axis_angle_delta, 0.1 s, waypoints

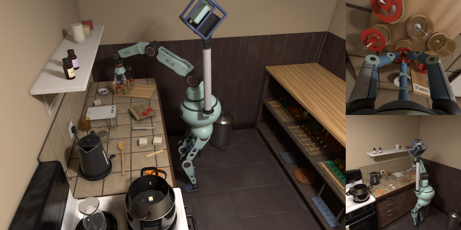R 574 -326 996, 1 -1 -100, 28 96 0, 20, tips 0 -19 145, 16 9 145, -15 9 146. Base. Camera 328 1704 2034, -8 -81 -57, -99 11 -2

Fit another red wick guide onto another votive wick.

position: 0.0 0.0 0.5; rotation: 0.35 0.50 0.79 0.5; gripper: 3.4; thumb: 0.0 -0.6 0.1; index: 0.6 0.4 0.1; middle: -0.5 0.3 0.1
base: 0.0 0.0 0.0
